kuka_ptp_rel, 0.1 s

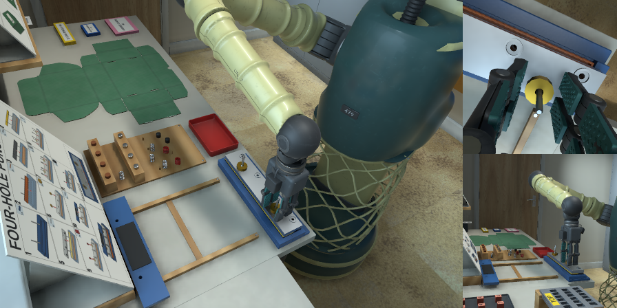R joints 115 22 70 109 -69 -74 -92, 632 66 73, -2 0 -100, 15 99 0, 38. Torso joints 441. Base. Camera 1132 301 756, -55 -45 -70, -70 71 11

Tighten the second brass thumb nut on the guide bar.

PTP_REL {A1 -0.87, A2 0.22, A3 1.08, A4 -0.04, A5 -0.53, A6 -1.02, A7 -11.32}
